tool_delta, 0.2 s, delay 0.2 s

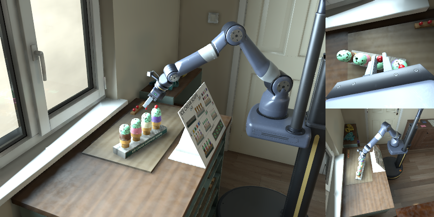R -70 689 1461, -56 82 14, 24 0 97, 18. Base. Camera 900, 1 44 90, 100 -2 0

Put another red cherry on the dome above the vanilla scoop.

R491482502501500499498
